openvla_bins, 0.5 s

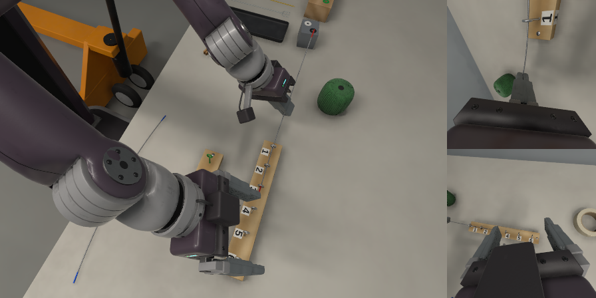R 38 116 394, 67 38 64, -2 87 -50, 94. L 142 -92 616, 59 38 71, -70 -21 69, 0. Camera 577, 3 -45 -89

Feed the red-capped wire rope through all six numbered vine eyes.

128 128 128 128 128 128 255 118 151 116 125 127 128 0
